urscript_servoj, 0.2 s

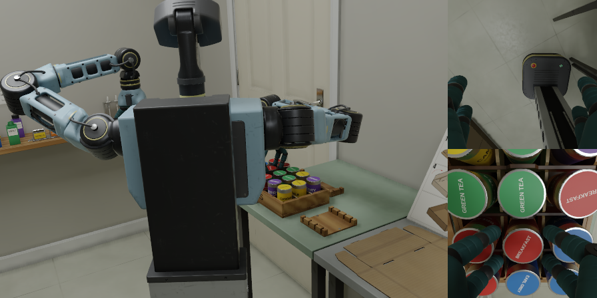R joints 71 42 -72 92 -103 95 107, 510 -196 92, 0 0 -100, -50 87 1, 43, tips 19 -30 131, 19 29 131, -19 30 131, -19 -30 131. L joints 140 64 -111 126 -59 97 -30, 346 223 293, 0 0 -100, 0 -100 0, 112, tips 19 66 131, 19 -66 131, -19 -66 131, -19 66 131. Torso joints 668. Base. Camera -956 -129 649, 95 6 -31, 4 -100 -7
servoj([1.2430, 0.7406, -1.2626, 1.6110, -1.8053, 1.6562, 1.8679]) # right
rq_move(156) # right
set_thumb([0.019, -0.030, 0.131]) # right
set_index([0.019, 0.029, 0.131]) # right
set_middle([-0.019, 0.030, 0.131]) # right
set_ring([-0.019, -0.030, 0.131]) # right
servoj([2.4376, 1.1098, -1.9414, 2.1933, -1.0312, 1.6996, -0.5227]) # left
rq_move(0) # left
set_thumb([0.019, 0.066, 0.131]) # left
set_index([0.019, -0.066, 0.131]) # left
set_middle([-0.019, -0.066, 0.131]) # left
set_ring([-0.019, 0.066, 0.131]) # left
set_torso([0.668])
set_base([0.000, 0.000, 0.0000])

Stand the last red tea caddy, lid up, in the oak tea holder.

servoj([1.2790, 0.7566, -1.2379, 1.6398, -1.7717, 1.7072, 1.8792]) # right
rq_move(138) # right
set_thumb([0.019, -0.036, 0.131]) # right
set_index([0.019, 0.036, 0.131]) # right
set_middle([-0.019, 0.036, 0.131]) # right
set_ring([-0.019, -0.036, 0.131]) # right
servoj([2.4381, 1.1104, -1.9412, 2.1942, -1.0310, 1.6997, -0.5222]) # left
